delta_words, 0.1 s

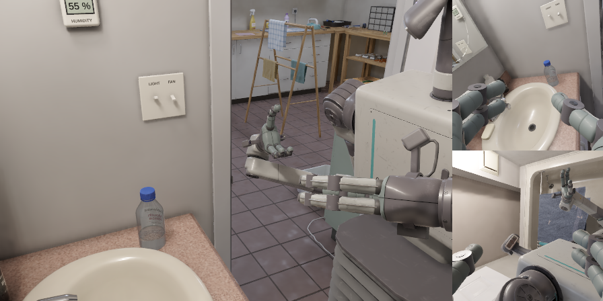R 144 355 911, 16 -58 -80, 16 81 -56, 100, tips 0 -59 146, 12 58 147, -12 58 147. L 130 259 435, -75 25 61, 65 41 64, 51, tips 0 35 145, 12 -32 146, -12 -32 146. Camera 649, 0 41 91, 100 0 0

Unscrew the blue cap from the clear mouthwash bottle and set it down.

R left 12 down 20 near 1 tipnear 5 ccw 4 tipright 17 open 1t500500501i500500500m500500500 L left 4 down 3 away 6 tipaway 0 open 5t500502500i500496500m500496500
